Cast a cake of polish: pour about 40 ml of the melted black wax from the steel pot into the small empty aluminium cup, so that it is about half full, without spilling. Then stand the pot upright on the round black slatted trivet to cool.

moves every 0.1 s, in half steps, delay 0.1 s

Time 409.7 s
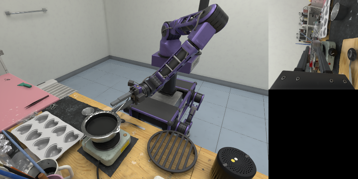C532 R475600370424508436505600508028e578526418

hold
R500500500500500500472
hold
hold
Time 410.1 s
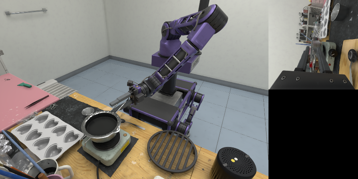C532 R474600370424508436505600508020e577526418

hold
hold
hold
hold
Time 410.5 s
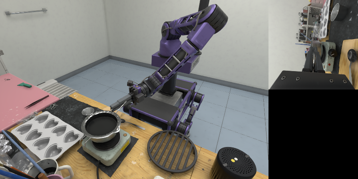C532 R474600370424509436505600508004e577526418

hold
R500492500
R499484502
R498474506
